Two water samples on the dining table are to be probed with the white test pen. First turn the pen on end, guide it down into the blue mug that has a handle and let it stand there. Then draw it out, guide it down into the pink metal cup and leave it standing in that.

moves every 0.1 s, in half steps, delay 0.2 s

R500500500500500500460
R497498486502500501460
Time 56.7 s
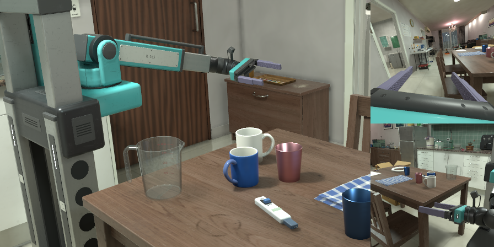C517 R582622780573507432434529431128e513610811

R494498467502502504460
R491496438504502505500
R488496414505502506460
R488496397508504510476
R493496389508504510500
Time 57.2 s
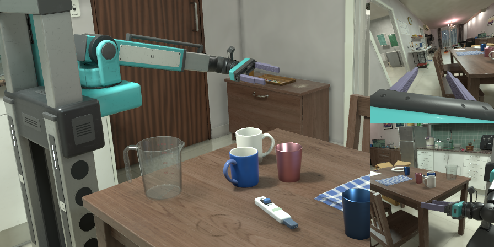C517 R580621768572511432432529433075e511607800

R503500389509504511500
R510504389509504511500
R515504389508506513500
R519502390507504512500
R521500391508504510500
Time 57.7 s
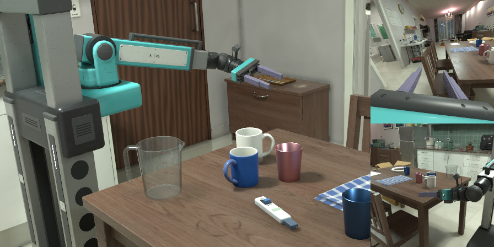C517 R581621738568524431426526438070e512598775

R518500389508504510500
R512500390508504510500
R508498389507504507500
R505496390507504507500
R500496389506504509500
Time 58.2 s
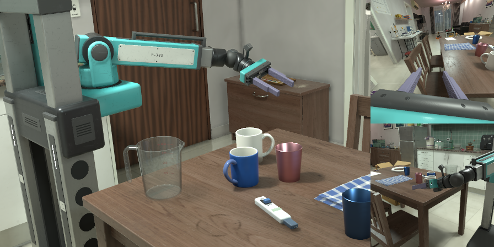C517 R585621708563535431422524442070e517592750

R496494388506502509500
R491494388506502509500
R489494388506504509500
R488494390505504506500
R486494389505504506500
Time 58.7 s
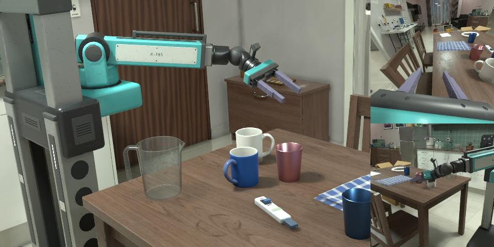C517 R583620678557545431419521446070e518585724

R481496388506504509500
R480494390506504509500
R479494392504504508500
R478496391504502508500
R475496391506502509500
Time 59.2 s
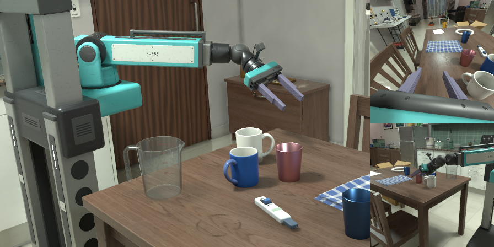C517 R578619648552553433416518449070e517580700

R470496390506504509500
R466498393504504508500
R463498395505504506500
R457498396507504507500
R453500398506504509500
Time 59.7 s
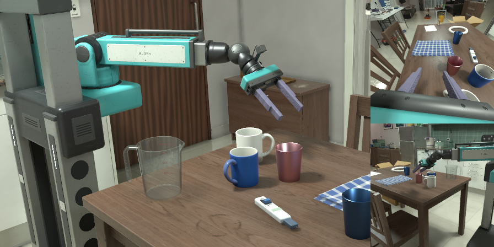C517 R570618619546560435413515452070e514575675

R449504400505504511500
R445506402508504510500
R440506404508504510500
R440510404508504510500
R441514405507506512500
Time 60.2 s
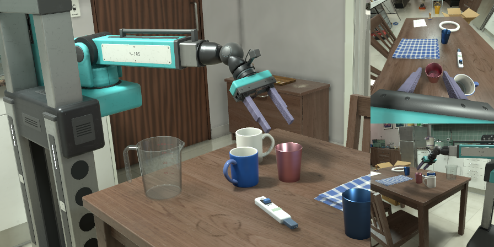C517 R555619593539568438411511456070e508571650

R448518402507506512500
R455522399508504510500
R462528399508504510500
R472534399507504512500
R481542410505504511500
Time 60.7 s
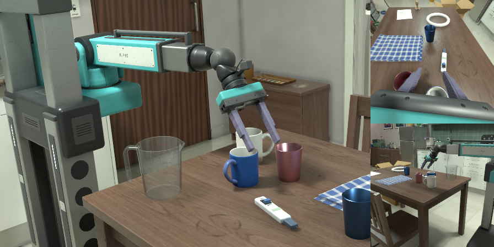C517 R542625566530576442409505460070e504571624

R487548426504504508500
R490546450504504505500
R496542471504502505500
R499528487
R501512496
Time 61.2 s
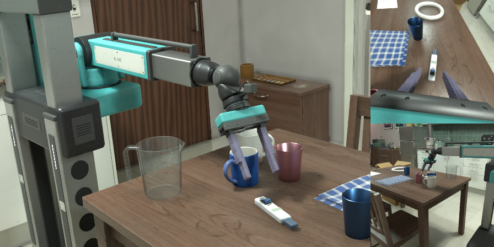C517 R538637549523581445407501462070e506579606

hold
hold
R500500500
R503512495
R506526487
R508542481
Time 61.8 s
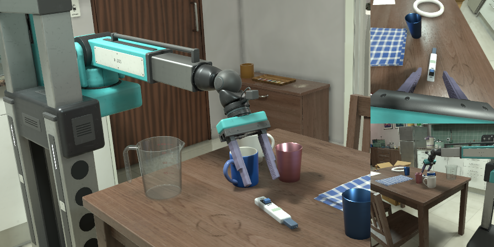C517 R538639548522581446407500462070e507581605

R507550478
R508548481
R506540487
R504526491
R502518494
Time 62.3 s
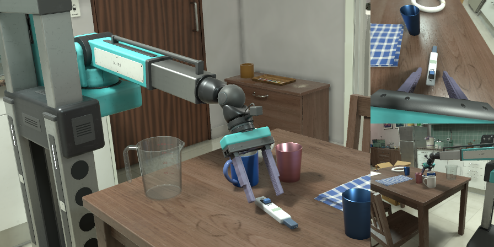C517 R540650543522581446407500462070e509591600

R502510497
hold
hold
hold
R500500500500500500460
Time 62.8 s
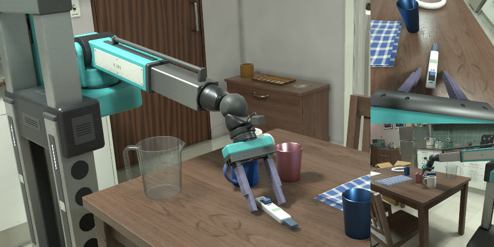C517 R541653542522581445407500462070e509593599

R500500500500500500460
R500500500500500500460
hold
R500500500500500500460
R502500501500500500460
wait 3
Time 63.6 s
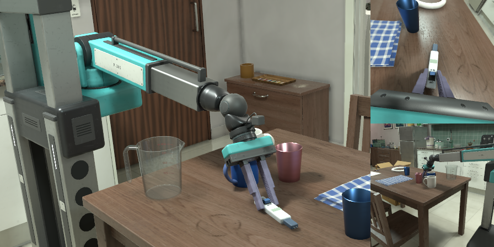C517 R541653542522581446407500462029e510593599

hold
R499484502504504498500
R499468504506508495500
R498454506511514491500
R499450509515520486500
R499446512520526482500
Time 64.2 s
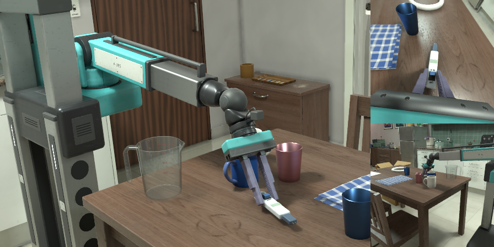C517 R541648543522583448405505468029e509587599

R497448515521528480500
R496448517521526480500
R497448519520526482500
R497450522520528482500
R496450524521528480500
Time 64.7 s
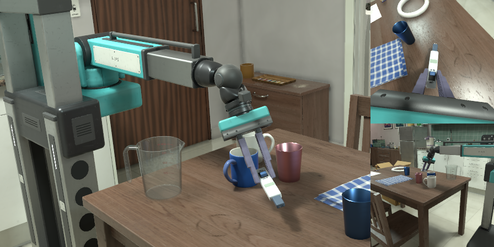C517 R540634547526587458404526494029e507573596

R495454525521526480500
R496456527520526482500
R495458528521526483500
R495458528522528481500
R494460527521528480500
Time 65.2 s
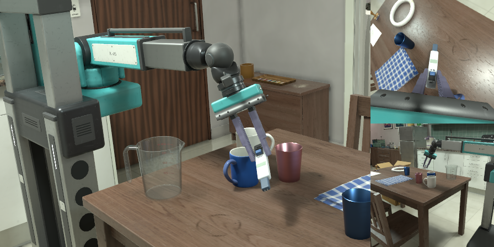C517 R539622554532589467412540524029e502561597

R495460528521526480500
R496464531520526482500
R494464530520526482500
R494466530521528480500
R494468530522528481500
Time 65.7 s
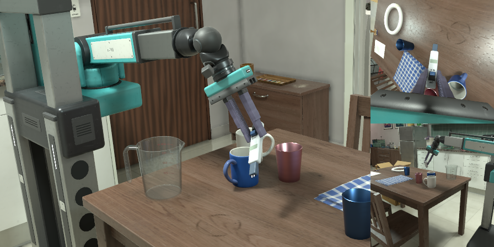C517 R537611562540588475430547553029e495553600

R495470528522526481500
R497470529520526482500
R496472531520526482500
R494474530521526480500
R495476528521526480500
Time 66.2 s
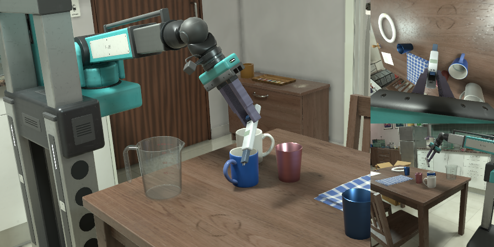C517 R536603570550584480455545577029e488548604

R496476527521528480500
R496478527520528482500
R495480525520526482500
R495484525522526481500
R495486525522526481500
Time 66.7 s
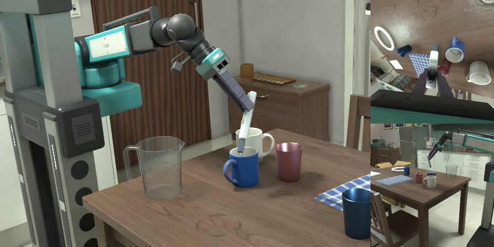C517 R535598576559579481481536591029e481547609

R496488524521526480500
R497490522520526482500
R497494519520526482500
R498496518520526482500
R497498515518524484500
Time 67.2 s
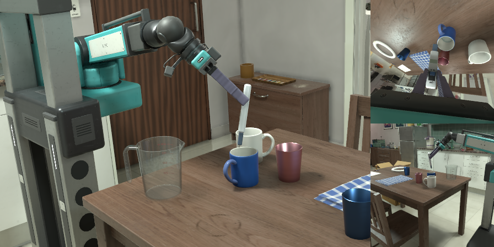C517 R534595583568570480512516598029e473550618

R498500511516520487500
R498502506512516489500
R499502504508512491500
hold
hold
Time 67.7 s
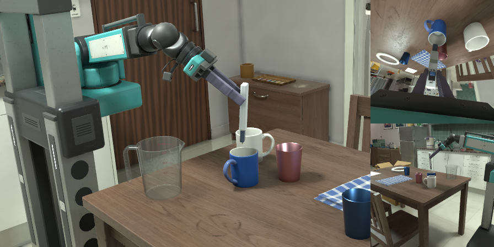C517 R533595586573564476530501595029e470553623

hold
R503514499500500500500
R504530501
R504556501499500497500
R503574499499500494500
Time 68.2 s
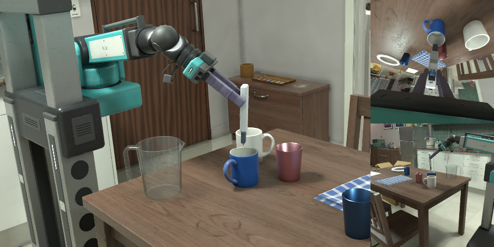C517 R534598586573564476531500595029e470556623

R504578498
R507572497
R511558498500500500500
R511544498
R508532498
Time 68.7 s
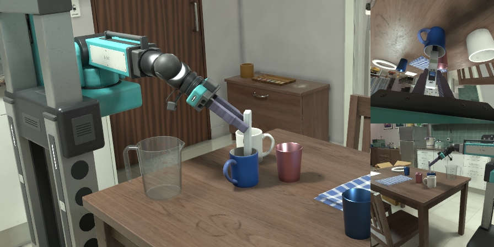C517 R535617585575562476531499595029e470573623

R507524497
R507518497
R506512499
R504506501
hold
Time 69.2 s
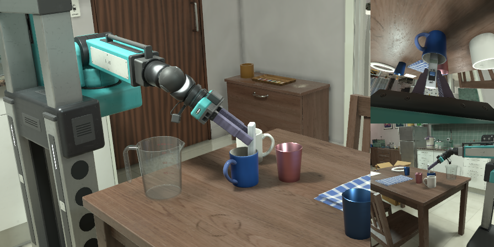C517 R537623584575562476531499595029e472578622

hold
hold
R500500500
hold
hold
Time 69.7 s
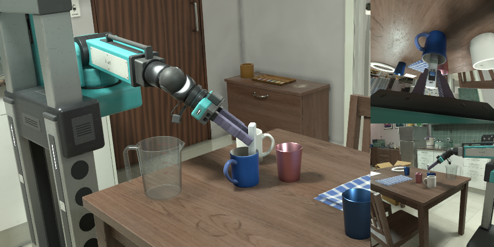C517 R537623584575562476531500595029e472578622

hold
R500500500500500500540
R500500500500500500540
R502500501500500500540
R502500501500500500540
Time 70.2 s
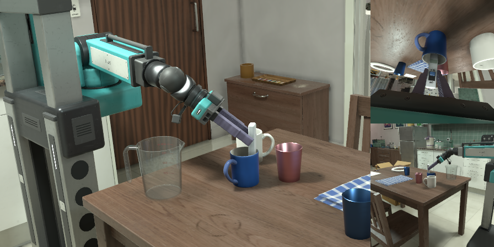C517 R537623584575562476531499595029e472578622

R500500500500500500540
R500500500500500500520
hold
hold
hold
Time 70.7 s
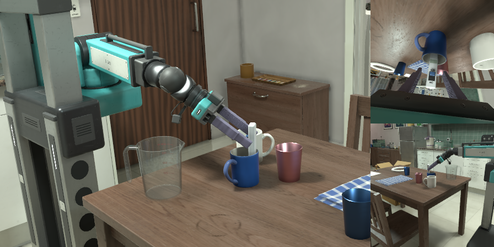C517 R537623584575562476531499595069e472578622

hold
R497496501
R493488503501500506500
R487476505502500511500
R478462507504500515500
R476460508504500515500
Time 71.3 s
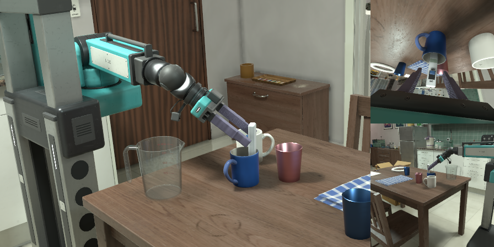C517 R536620585573565477531500595070e472574622

R482468505504500512500
R491480503502500508500
R496490502
hold
hold
